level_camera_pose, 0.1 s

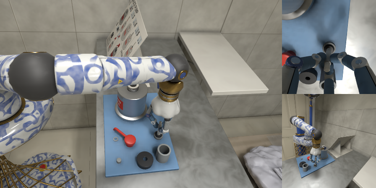R 119 572 437, 0 100 -1, 92 -1 -38, 7, tips 0 -14 145, 9 5 144, -8 5 144. Base. Camera 644, 6 69 72, 100 -9 0
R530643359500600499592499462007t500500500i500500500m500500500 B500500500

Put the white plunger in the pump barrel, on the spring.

R530643359500600499592499462001t500507497i492495495m509495495
